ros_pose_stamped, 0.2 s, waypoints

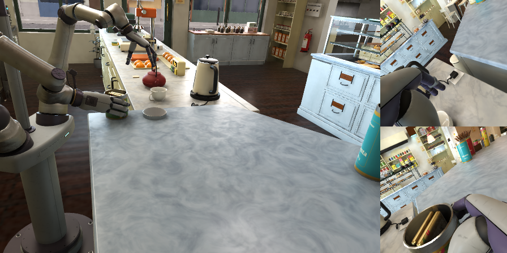R 485 -107 1052, 21 85 -48, 97 -24 -1, 81, tips 17 5 137, 27 103 139, 6 102 138, -16 101 134. L 491 220 1149, 0 0 -100, -99 -17 0, 106, tips 17 12 136, 28 -115 137, 5 -116 138, -18 -116 134. Camera 903 -1116 1473, -10 90 -43, 99 14 6
right_pose: {position: {x: 0.4851, y: -0.1071, z: 1.0518}, orientation: {x: -0.678, y: -0.529, z: -0.400, w: 0.317}}
right_gripper: {position: 0.0808}
right_thumb: {thumb_x: 0.0170, thumb_y: 0.0050, thumb_z: 0.1371}
right_index: {index_x: 0.0272, index_y: 0.1026, index_z: 0.1387}
right_middle: {middle_x: 0.0055, middle_y: 0.1021, middle_z: 0.1380}
right_ring: {ring_x: -0.0163, ring_y: 0.1009, ring_z: 0.1338}
left_pose: {position: {x: 0.4911, y: 0.2197, z: 1.1493}, orientation: {x: -0.764, y: 0.645, z: 0.002, w: 0.001}}
left_gripper: {position: 0.1056}
left_thumb: {thumb_x: 0.0165, thumb_y: 0.0120, thumb_z: 0.1357}
left_index: {index_x: 0.0284, index_y: -0.1146, index_z: 0.1374}
left_middle: {middle_x: 0.0055, middle_y: -0.1158, middle_z: 0.1379}
left_ring: {ring_x: -0.0176, ring_y: -0.1160, ring_z: 0.1339}

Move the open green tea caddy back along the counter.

right_pose: {position: {x: 0.4872, y: -0.1073, z: 1.0650}, orientation: {x: -0.680, y: -0.527, z: -0.401, w: 0.315}}
right_gripper: {position: 0.0661}
right_thumb: {thumb_x: 0.0179, thumb_y: 0.0378, thumb_z: 0.1338}
right_index: {index_x: 0.0262, index_y: 0.0888, index_z: 0.1397}
right_middle: {middle_x: 0.0055, middle_y: 0.0921, middle_z: 0.1374}
right_ring: {ring_x: -0.0163, ring_y: 0.0956, ring_z: 0.1339}
left_thumb: {thumb_x: 0.0167, thumb_y: 0.0113, thumb_z: 0.1364}
left_index: {index_x: 0.0280, index_y: -0.1143, index_z: 0.1373}
left_middle: {middle_x: 0.0055, middle_y: -0.1163, middle_z: 0.1379}
left_ring: {ring_x: -0.0175, ring_y: -0.1160, ring_z: 0.1340}
